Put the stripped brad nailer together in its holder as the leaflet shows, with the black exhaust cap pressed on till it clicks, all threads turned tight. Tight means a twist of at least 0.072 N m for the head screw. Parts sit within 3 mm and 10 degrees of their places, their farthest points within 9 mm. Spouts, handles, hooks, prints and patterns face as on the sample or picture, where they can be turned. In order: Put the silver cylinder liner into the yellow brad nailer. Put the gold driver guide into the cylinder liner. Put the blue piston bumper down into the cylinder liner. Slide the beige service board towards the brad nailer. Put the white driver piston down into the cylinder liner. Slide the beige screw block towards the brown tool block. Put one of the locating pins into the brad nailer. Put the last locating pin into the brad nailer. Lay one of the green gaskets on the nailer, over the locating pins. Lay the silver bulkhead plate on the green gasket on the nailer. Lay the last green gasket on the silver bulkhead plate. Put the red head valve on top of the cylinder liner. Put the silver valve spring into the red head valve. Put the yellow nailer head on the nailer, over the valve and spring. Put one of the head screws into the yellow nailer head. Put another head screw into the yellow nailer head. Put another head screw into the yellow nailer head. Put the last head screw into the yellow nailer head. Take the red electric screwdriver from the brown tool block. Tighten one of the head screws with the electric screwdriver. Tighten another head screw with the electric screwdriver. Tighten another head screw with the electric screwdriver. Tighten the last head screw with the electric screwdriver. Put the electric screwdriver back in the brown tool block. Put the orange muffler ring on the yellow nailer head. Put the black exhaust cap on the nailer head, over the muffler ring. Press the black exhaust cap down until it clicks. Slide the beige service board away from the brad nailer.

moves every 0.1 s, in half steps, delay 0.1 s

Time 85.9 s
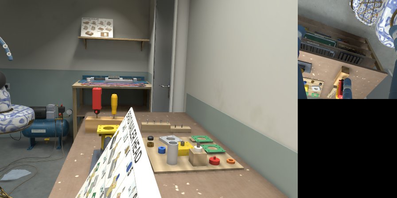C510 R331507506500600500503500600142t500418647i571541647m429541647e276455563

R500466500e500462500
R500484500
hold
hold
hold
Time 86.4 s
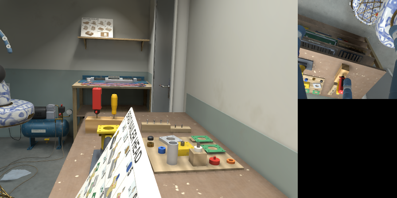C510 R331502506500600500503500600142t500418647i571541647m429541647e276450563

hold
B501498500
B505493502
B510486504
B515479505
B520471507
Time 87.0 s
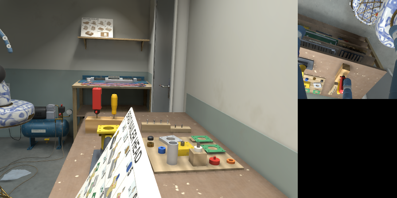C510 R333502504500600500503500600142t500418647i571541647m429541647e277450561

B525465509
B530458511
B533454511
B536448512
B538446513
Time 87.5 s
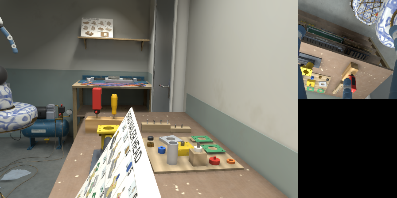C510 R348502486500600500499500600142t500418647i571541647m429541647e291450541

B541442515
B542442515
B543441515
B542441514
B541442514
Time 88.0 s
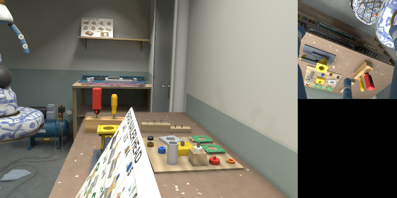C510 R376502457500600500494500600142t500418647i571541647m429541647e318450506

B539445514
B538448513
B535452512
B531456511
B526462509
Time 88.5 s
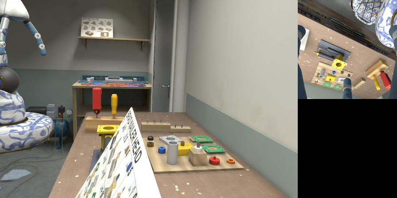C510 R399502436500600500489500599142t500418647i571541647m429541647e336450485

R498498502 B522468508
B516475507
B512482505
B507490502
hold
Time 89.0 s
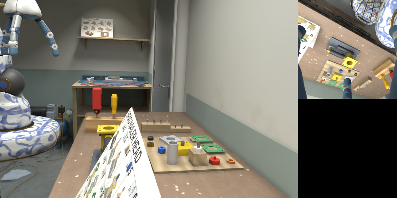C510 R413502423500600500487500599142t500418647i571541647m429541647e349450470

hold
hold
hold
hold
hold
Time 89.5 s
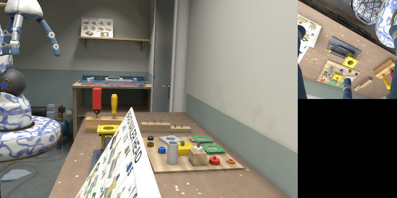C510 R413502422500600500487500599142t500418647i571541647m429541647e349450470

R514506497t500502500i498499500m502499500
R532516489t500508500i493496500m507496500
R559530484t500512500i490494500m510494500
R579540483t500511500i491495500m509495500
R595548488t500508500i491495500m509495500
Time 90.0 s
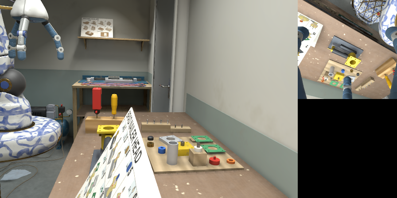C510 R419505421500600501487499599133t500426647i564537647m436537647e357449471

R602552494t500506500i491495500m509495500
R604558502t500505500i491495500m509495500
R604558508498500498500t500505500i491495500m509495500
R603560518t500507500i491495500m509495500
R601558526t500507500i491495500m509495500
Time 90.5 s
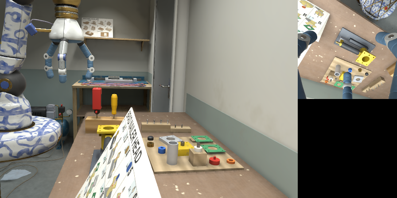C510 R445518420499600501487499599105t500437647i551530647m449530647e388450477

R599558532t500508500i490494500m510494500
R597558538t500508500i490494500m510494500
R594560544t500508500i490494500m510494500e569536519
R592558547500498498500t500508500i489494500m511494500e567540521
R592558551t500509500i495497500m505497500
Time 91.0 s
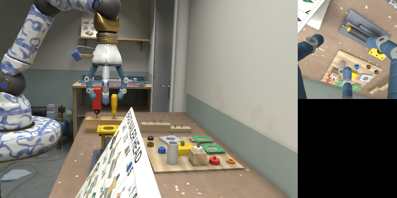C510 R470534428499600500487500599076t500448647i537521647m463521647e410459480

R590558555t500512500i495497500m505497500
R588558557t500512499
R588558557t500504499i492495498m508495498
R588556557t500512496i482489493m518489493
R588556557t500502500i498499499m502499499e558564514
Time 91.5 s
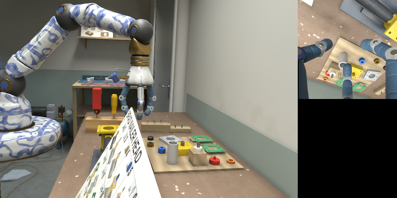C510 R493548442499600500486500599053t500463646i529517647m471517647e426471484

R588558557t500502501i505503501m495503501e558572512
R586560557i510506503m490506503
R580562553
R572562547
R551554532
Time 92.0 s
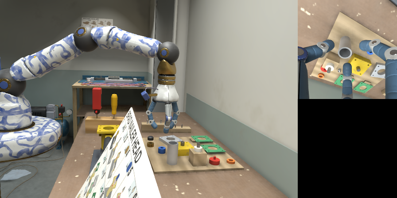C510 R517565457499600500486500599051t500466647i528516646m472516646e443495485

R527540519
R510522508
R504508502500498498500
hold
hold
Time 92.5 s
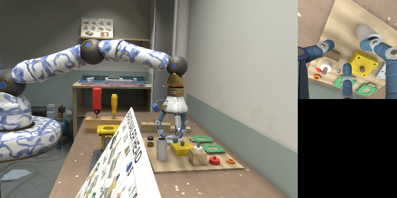C510 R523573460500600500485500599051t500466647i529517646m471517646e446500484

hold
hold
R492488506
R483478513
R465480531500502500500
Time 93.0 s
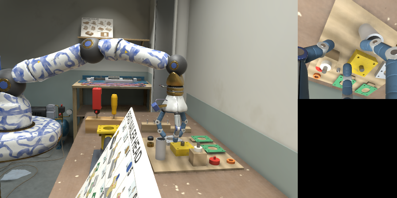C510 R521570461500600500485500599051t500466647i529517646m471517646e444497486

R450492542502502500500
R455506538
R469516523e485482529
R488514510
hold
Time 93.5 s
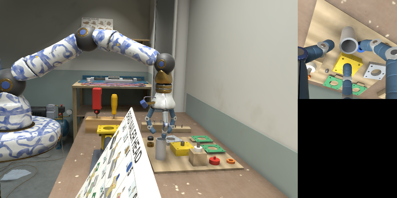C510 R512572469500600501486499599051t500466647i529517646m471517646e438488495

hold
R500500498
R500502500
R500514500
R500528500
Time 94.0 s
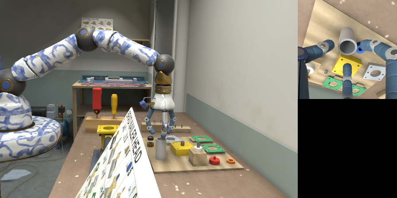C510 R512572469500600501486499599051t500466647i529517646m471517646e438488495

R500534500
R500528500
R498516498
R500506498
R500500500
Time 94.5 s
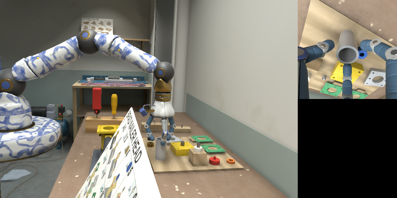C510 R512579469500600501486499599051t500466647i529517646m471517646e440491495

hold
Rt500503500i498499500m502499500
R498500500t500509500i493496500m507496500
R498502500t500512500i490495500m510495500
R500502500t500503499i497498499m503498499
Rt500511496i486492495m514492495
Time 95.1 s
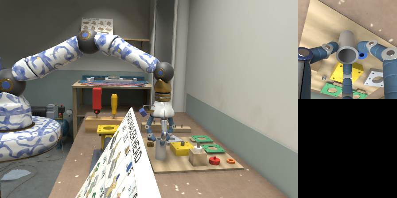C510 R512579469500600501486499599036t500475647i523513646m477514647e439490495

Rt500518491i478487488m523486487
Rt500523489i473485484m528484484
Ri473485484m527484484
Rt500522489m527484483
Rt500523489i472485483m527483483
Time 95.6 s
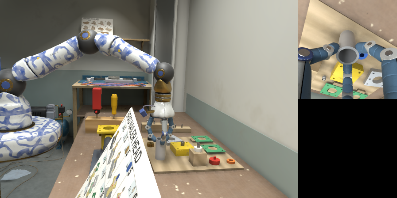C510 R512579469500600501486499599032t500476645i521512645m479513645e440491495

R500496500t500523488m528483482
R498486500i471484482m528482482
R498470500t500524488i471484481m529482481
R492446500
R482426499
R462414499e460446510
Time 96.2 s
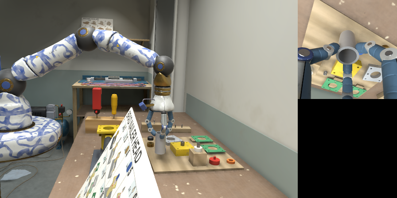C510 R511571469500600501486499599032t500477645i521512645m479513645e438488494

R446412498
R428422497
R416432497
R406444496498500500500
R400454496
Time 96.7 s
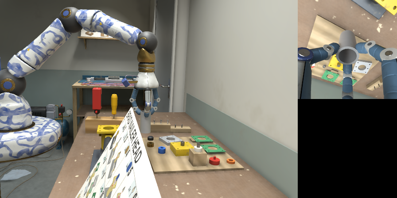C510 R494552468501600501486499599032t500477645i521512645m479513645e423471496

R396464496e408438495
R396470496e406444486
R400482496e407452477
R412496497500502502500
R440514498
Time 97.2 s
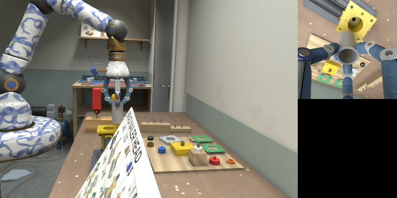C510 R468545467502600500486500599032t500477645i521512645m479513645e398454493

R472524499500500502500
R492520500m529481480
hold
hold
hold
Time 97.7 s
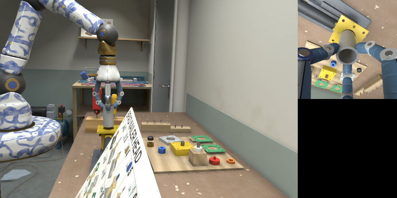C510 R462548467501600500486500599032t500477645i521512645m479512645e392452490

R500506500
R500510502500500502500
R500510502
R502506500
R500504500
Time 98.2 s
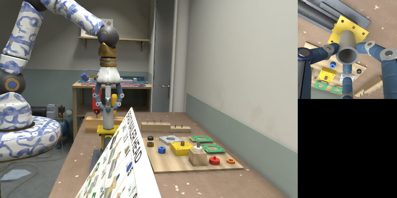C510 R462550467500600500486500599032t500477645i521512645m479512645e393452491

R500504500
R500510502
R500516500
R500528500
R500538500
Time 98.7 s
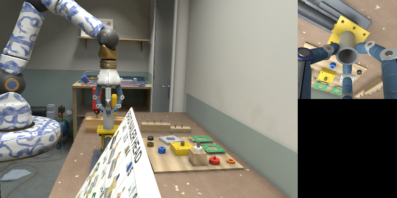C510 R463552467500600500486500599032t500477645i520512645m479512645e394453492

R498544500
R498546500
R500546500
R498546500i472484483m529482481
R498540500
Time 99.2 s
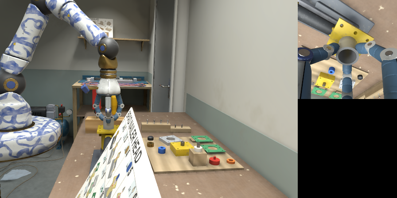C510 R463561468500600500486500599032t500477645i520512645m479512645e399455493

R500532500e520510511
R498522500e514508511
hold
hold
hold
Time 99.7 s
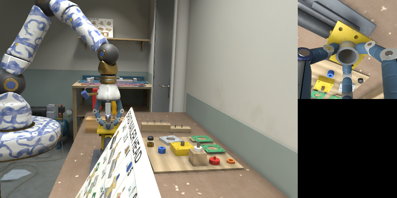C510 R462565468500600500486500599033t500476645i521512645m478512645e401456495

Rt500518492i479487488m523485487
Rt500506498i492495497m508495497
Rt500499500i500500501m500500501
Rt500499500i501501500m499500500
Rt500499500i501501500m499501500
Rt500498499i502501499m499501499
Rt500497500i503501500m498501500
Rt500497500m498501500
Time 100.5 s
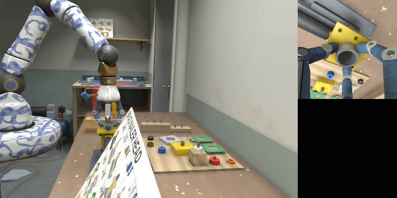C510 R462566468500600500486500599038t500473645i523513645m475513646e402456495

Ri501501500m499501500
R500488500t500498500i501501500m499501500
R500478500t500498501i502501501m499501501
R502472500t500498501i503501501m499501501
R502474500502500502500t500498501m499501501
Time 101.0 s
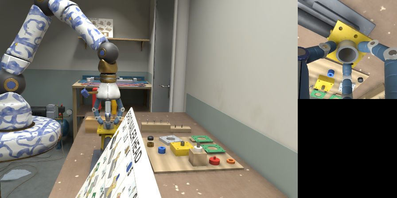C510 R462562467500600500486500599045t500469646i526515646m473515646e400455494

R502484500i502501501m499501500
hold
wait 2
Rt500506500i495497500m505498500
Rt500511500i490495500m510495500
Rt500512500i489494500m510494500
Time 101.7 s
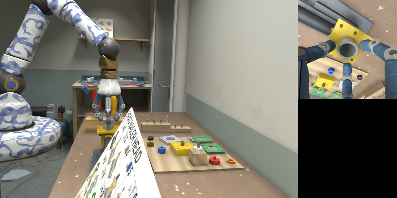C510 R463560468499600501486499599046t500469647i527515647m473515646e399455494

Rt500501500i498499500m502499500
Rt500508497i490494496m509494496
Rt500503500i498498500m502499500
Rt500505499i494497498m505497498
Rt500511495i485491492m515492493
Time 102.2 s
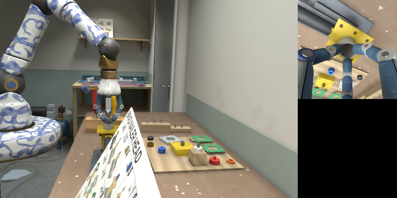C510 R463560468499600501486499599020t500482645i515509645m484509645e399455494

Rt500500501i500500501m500500501
Rt500502499i497498499m502499499
R500502500t500494504i508505505m493504505
R500510500t500497502
R500516500
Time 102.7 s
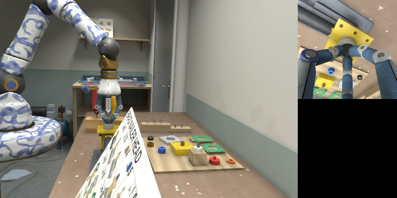C510 R463560468499600501486499599011t500485645i511506644m488507644e399455494

R500520500t500497501
R500526502t500496502
R500526502500500500500t500495502i503501501m498501501
R498522502m497501501
R498516500t500494502
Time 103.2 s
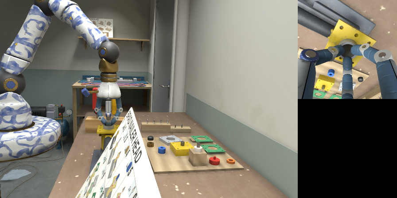C510 R463563467500600500486500599015t500485645i513508646m487508646e401456494

Rt500494503i504502501m496502501
Rt500493503
Ri505502502m495502502
R500502502t500485504i511505502m489505502
R500486502t500477504i518509502m483509502
R514472513t500477502i519510501m481510501
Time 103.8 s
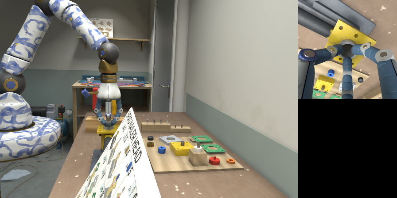C510 R463564468500600500486500599025t500477647i517510646m483510646e401456495

R539466531t500495499i508505500m492505500
R564486550t500505498i499500499m501500499e537524533
R578520563t500508499i495498500e560542546
R584546567m504498500
R582560565
